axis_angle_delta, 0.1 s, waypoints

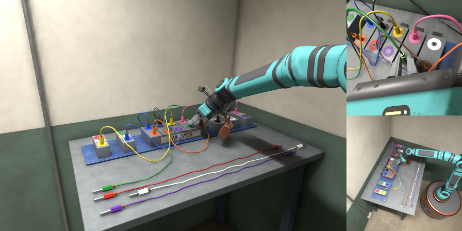R 823 -55 84, 59 37 -72, 53 -85 0, 14. Base. Camera 8 513 452, 82 -47 -32, -50 -87 0

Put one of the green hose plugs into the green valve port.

position: 0.1 0.2 -2.3; rotation: -0.45 0.89 -0.01 2.0; gripper: 0.0
base: 0.0 0.0 0.1
